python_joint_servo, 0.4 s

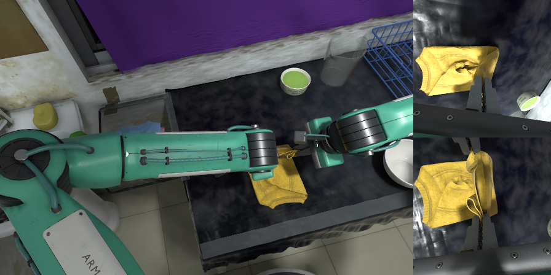R joints 96 40 -102 129 -115 69 5, 498 -86 880, 37 21 -91, 93 -5 36, 4. L joints 108 28 -114 123 70 -58 7, 508 28 880, 35 -22 -91, 93 -5 37, 3. Torso joints 542. Base. Camera 205 209 1536, 52 -9 -85, -25 -97 -6
right.servo_j([1.677, 0.705, -1.783, 2.252, -2.000, 1.199, 0.090])
right.gripper.move(0.004)
left.servo_j([1.880, 0.487, -1.991, 2.151, 1.225, -1.008, 0.124])
left.gripper.move(0.003)
torso.move(0.542)
base.move(0.000, 0.000, 0.000)

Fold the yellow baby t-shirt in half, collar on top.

right.servo_j([1.635, 0.697, -1.809, 2.362, -2.170, 1.252, 0.225])
right.gripper.move(0.003)
left.servo_j([1.849, 0.480, -2.007, 2.261, 1.052, -1.065, 0.286])
left.gripper.move(0.002)
